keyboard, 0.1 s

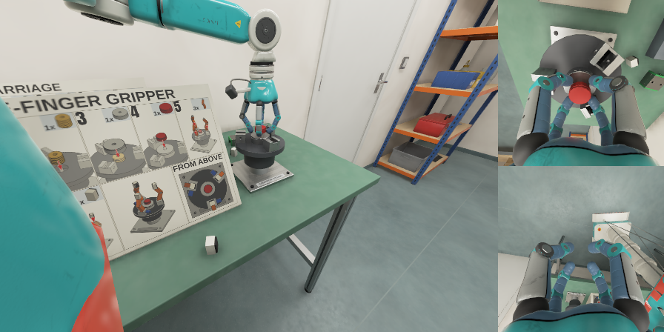R 457 -4 -84, 0 100 0, -100 0 4, 33, tips 0 -23 123, 23 0 123, 0 23 123, -23 0 123. L 31 171 456, 1 100 0, -99 1 14, 36, tips 0 25 123, 25 0 123, 0 -25 123, -25 0 123. Base. Head 44 33. Camera 318, 0 55 84, 100 0 0

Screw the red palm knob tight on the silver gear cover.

L> x11
